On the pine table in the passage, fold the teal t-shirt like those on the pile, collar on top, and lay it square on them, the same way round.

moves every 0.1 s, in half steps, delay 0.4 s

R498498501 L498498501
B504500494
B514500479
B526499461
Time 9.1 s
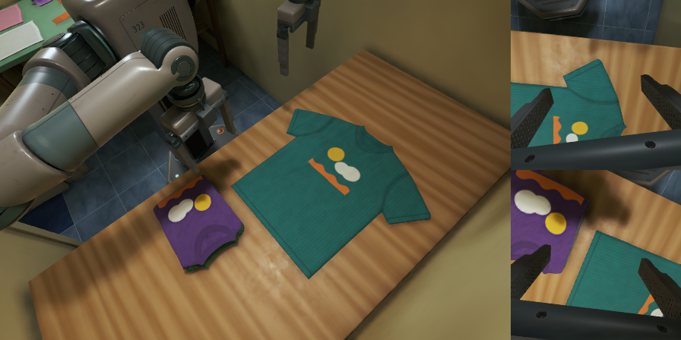C561 R461625334500600500560500580128e394568284 L519624411500600500560500580128e549571489

B536498448
B539498444
B536499448
B525499462
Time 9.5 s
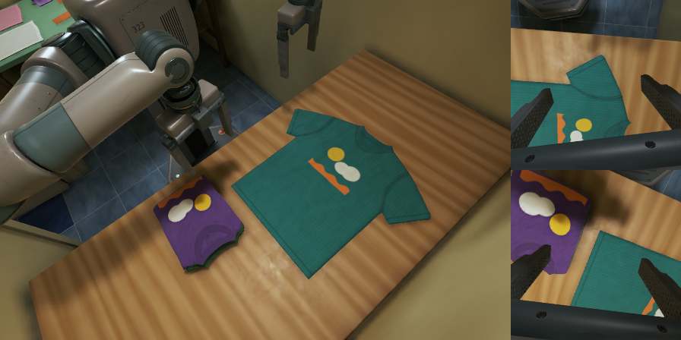C561 R459624330500600499563501577128e392568283 L520624405500600499563501578128e551571484

B512499481
hold
hold
hold
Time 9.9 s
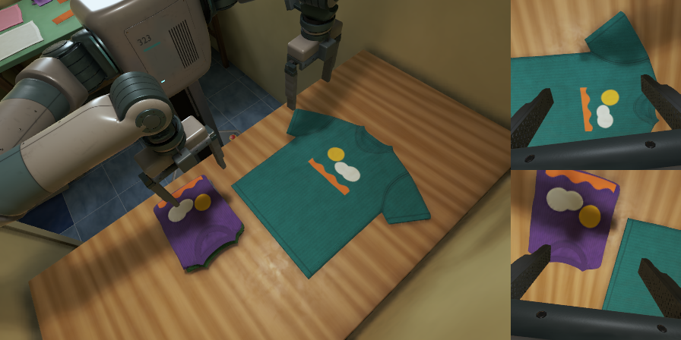C561 R454626309499600501574500567128e379568275 L525625374499600500574500567128e567571450

hold
hold
hold
hold
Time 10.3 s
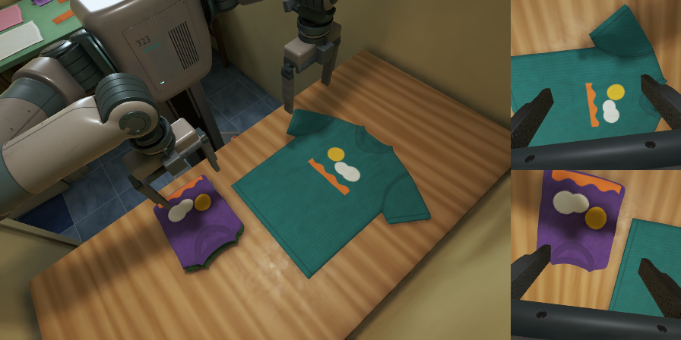C561 R451624309500600500575500566128e375568274 L523624372500600499575500566128e569570442

hold
hold
hold
hold
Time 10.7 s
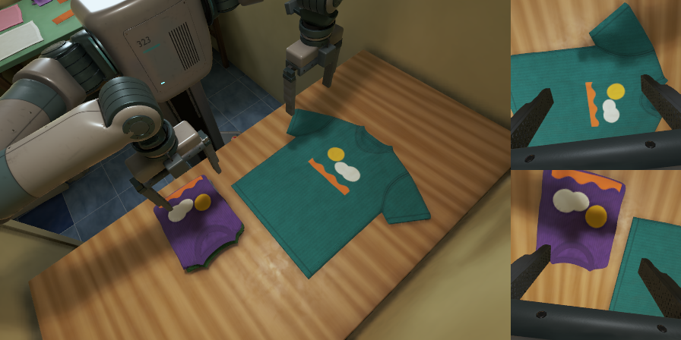C561 R452625308499600500575500566128e375568274 L524624371500600500575500566128e569571442

R498496501 L498496501
R499484503e502488499 L499484503e499488498
R499466503e502470499 L499466503e499470498
R499446503e503454501 L499446503e499454498
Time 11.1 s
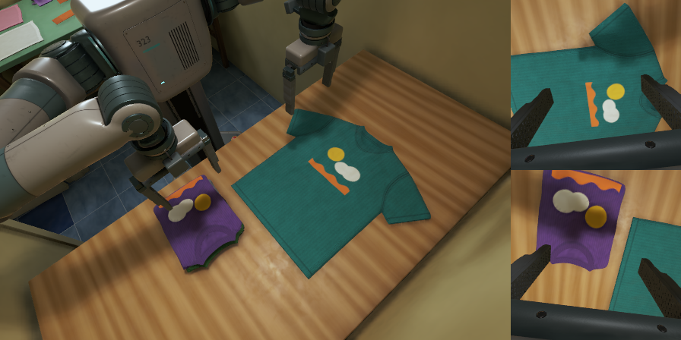C561 R452625308500600500575500566128e375568274 L524624371500600500575501566128e569571442

R499440503e503450501 L496440502e498450496
R498446501e503454501 L498446501e498454496
R498454501e502460499 L498454501e500460496
R498454501e502458499 L499454503e501458497
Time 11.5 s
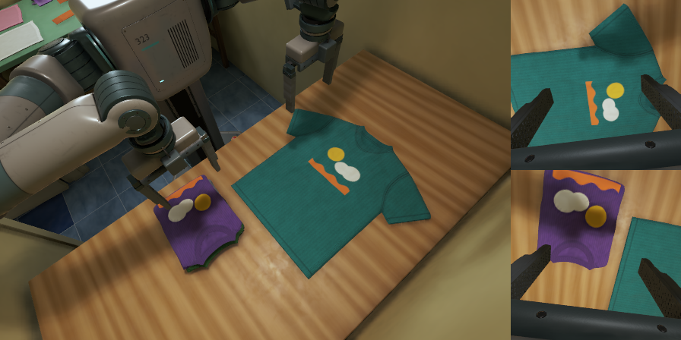C561 R452622308500600500575500566128e375566274 L524621371500600500575500566128e569569442

R499452503e504456498 L499452503e501456497
R499452503e502454499 L499452503e501452497
R497462503e501458497 L498460501e501458497
hold
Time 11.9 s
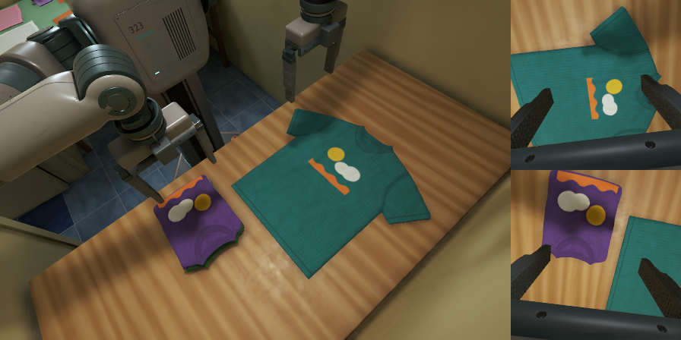C561 R452613308500600500575500566128e375558274 L524612371500600500575501566128e569560442

R498490501
hold
hold
hold
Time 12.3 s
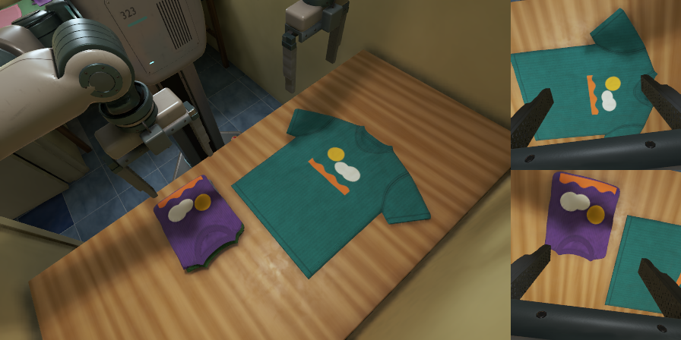C561 R451605308500600500575500566128e375550274 L524604372500600500575500566128e569552442

hold
R506498499500506500500 L507498501500494500500
R514498498500512500494 L516498497500490500494
R524500494500518500500 L528500494500484500500
R528502494500522500497 L532502492500480500497
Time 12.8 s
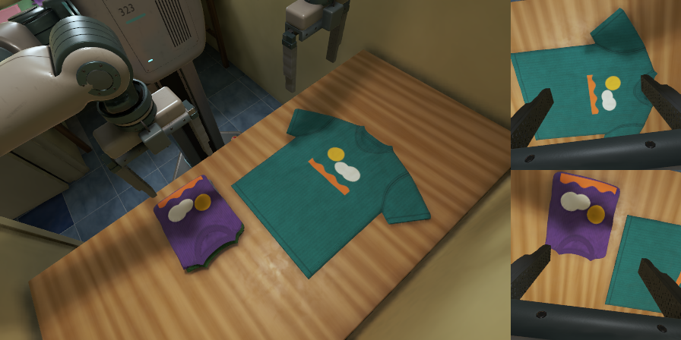C561 R452605308499600500575500566128e375548274 L524604371500600500575500566128e569551442

R532504492500524500500 L536504492500478500500
R533506491499526498495 L537506490499476498495
R535508491499528498500 L542508490499474498500
R539510489499530498495 L544510486499472498495
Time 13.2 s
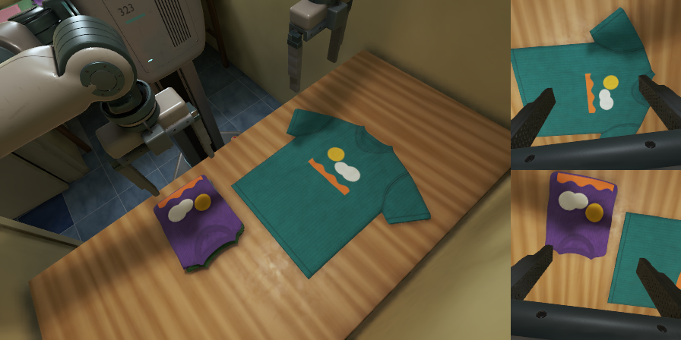C561 R454605308499600500579500561122e377548274 L526604371500600500572501569122e569551443

R542514485500534500500 L547514487500470500500
R544516485500534500495 L551518486500468500495
R545522484500536500500 L553522487500466500500
R547524483499538498495 L555526486499464498495e502508504
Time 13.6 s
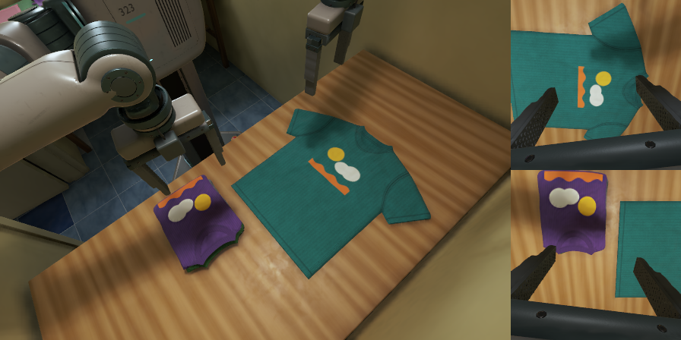C561 R460606306500600500587500549114e382548274 L533605369500600500562500579113e569552444

R549528482497540499500 L556528483499464498500e502512499
R549530482499540498494 L558532483499462498494e502512499
R549536482499540498500 L558536483499462498500
R550538480499540498495 L561540484499460498495
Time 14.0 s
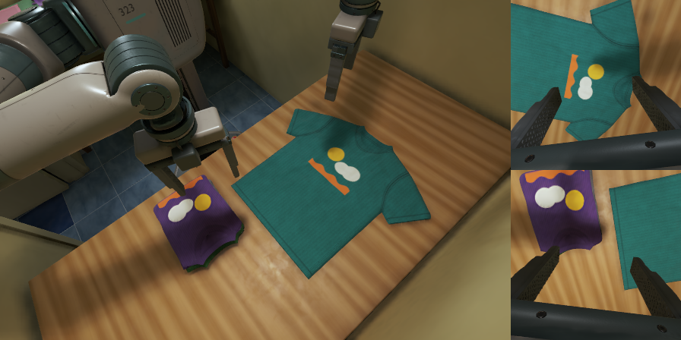C561 R467609303499600501595500530104e388549274 L542609366499600500546500589103e570555445

R550540480499540498500e547518507 L560542482499460498500
R549542478499542498495e545516508 L560544482499460498495
R549544478499542498500 L560544482499462498500
R549544478499542498495 L560546482499462498495
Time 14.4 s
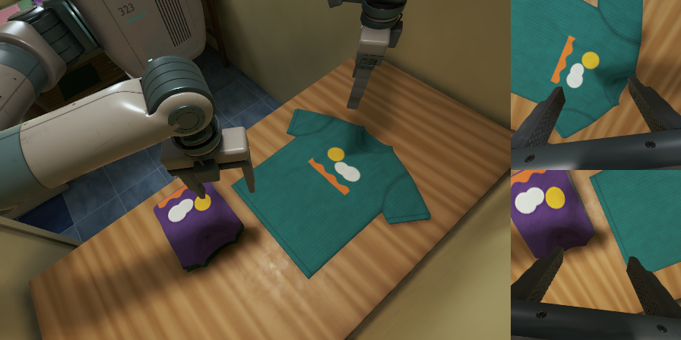C561 R476615300500600500600500507093e395551275 L552614364500600500525500597092e570556446

R547546479500540500500 L558546483500462500500
R547548477500538500496 L558546483499462498496
R545552478499538498500 L556550483499462498500
R542554477499536498496 L553556482499464498496
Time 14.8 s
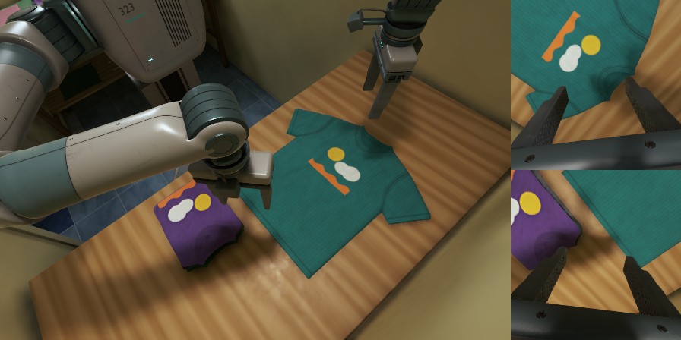C561 R485622296500600500598500482083e402554276 L563622360500600500502500600082e571560445

R540560477499536498500 L551560486499464498500
R538562478499534498497 L548564485499466498497
R537566479499532498500 L546566486499468498500
R533566481497530499497 L544566486499470498497
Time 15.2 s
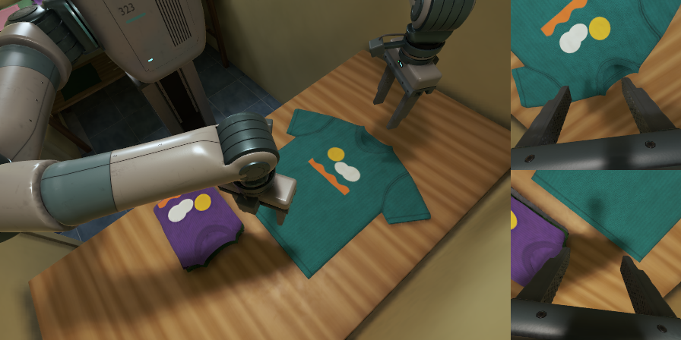C561 R493630292499600501592501460074e409559278 L573631357500600500479500598073e571564442

R529566482497528499500 L538564487499472498500
R527562483499526498500 L536560488497474499500
R526558484499522498500 L533556490499476498500
R524554485499520498496 L531552490499478498496
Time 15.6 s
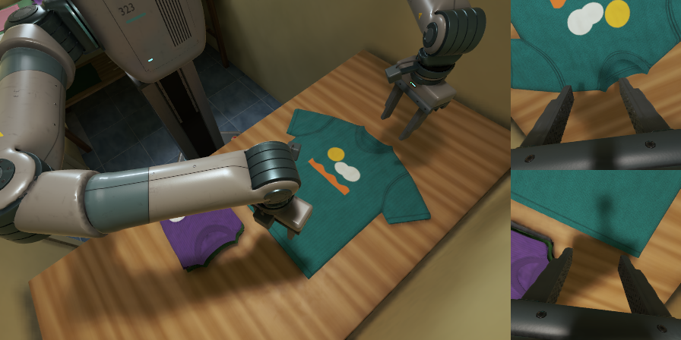C561 R501641288500600500581500442067e416565280 L582642355500600500460499591066e570570439

R520550486500518500500 L525548491499482498500
R516542486500518500500 L523540492499484498500
R510526493 L514526496
L505510498500494500500
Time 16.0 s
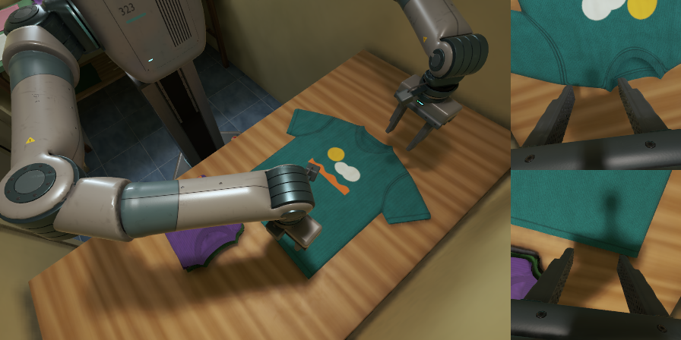C561 R506653285500600500571500430064e421572282 L589653353500600500445500584063e569576435

hold
hold
R496498500
hold
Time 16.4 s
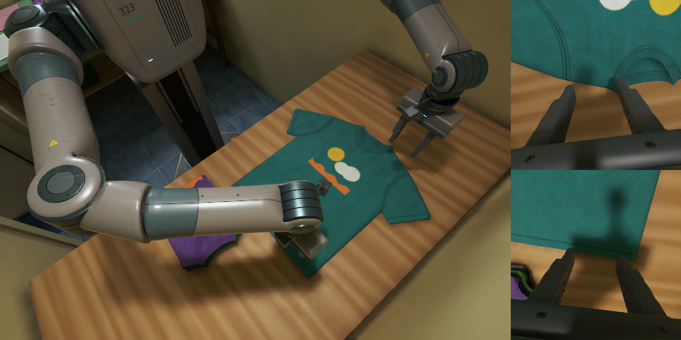C561 R509660283499600500564501423060e425577285 L593661351500600500437500578059e568580432

hold
L496498502
R495496502 L495496502
L495494502
hold
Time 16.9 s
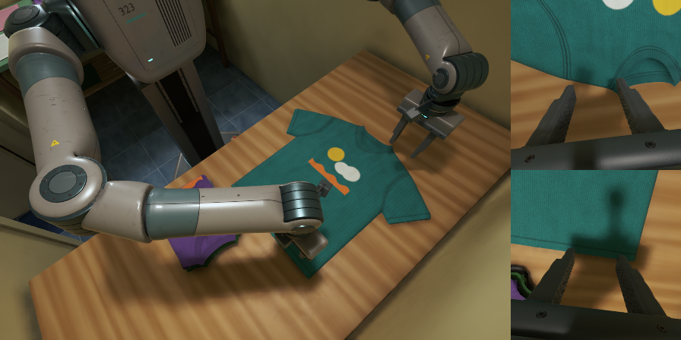C561 R510661283500600500563500423060e425577285 L594661351500600500437500577059e568580431

R496498500
hold
hold
hold
R498510501 L497510499
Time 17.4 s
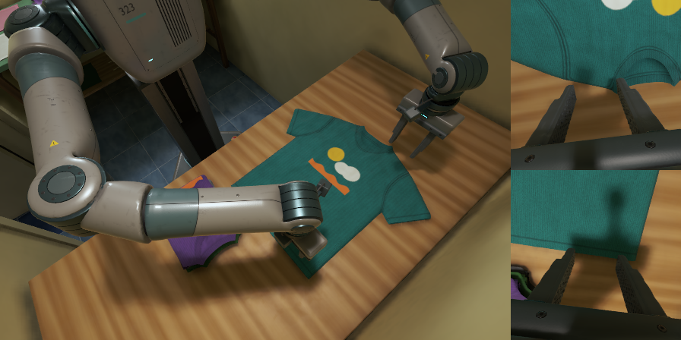C561 R509661283500600500563500423060e425577285 L593661351500600500437500577059e568580432

R497524499 L497524499
R497540499 L497540497
R497548499 L499546498
R498552501 L499550498
R498552501 L499550498
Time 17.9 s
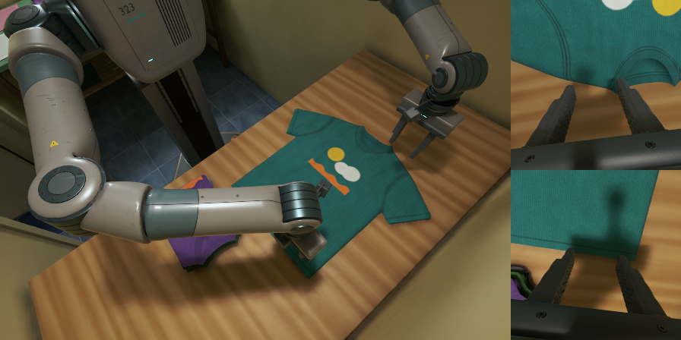C561 R509661283500600500563500423060e425577285 L594661351500600500437500577059e568580432

R496550502 L497550497
R497544499 L497546499
R497538499 L497538499
R497532499 L498532501
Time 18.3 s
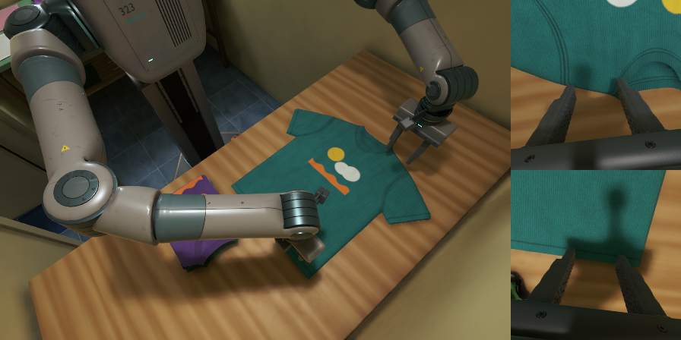C561 R509670283500600500563500423060e426581285 L594670351500600500437500577059e567584430

R498524501 L498524501
R496520502 L498518501
R496514502 L496512502
R496510500 L498508501
